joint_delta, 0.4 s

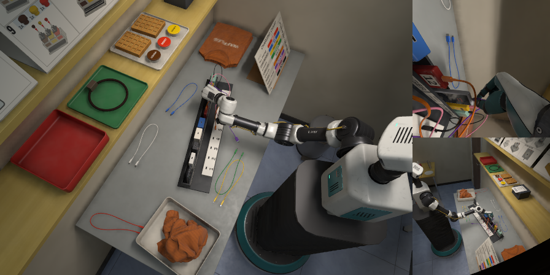R joints 29 18 65 -36 -48 2, 592 -522 173, 3 -77 -63, 99 -8 15, 0, tips 14 39 125, 16 55 126, 7 45 63, -10 43 56, -22 42 51. Torso joints 439. Base. Camera 486 351 1352, 6 -45 -89, -99 -17 2

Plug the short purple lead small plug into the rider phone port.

R488489456374537607501t505525490i505474489m500500500r500500500l500500500 B500500500
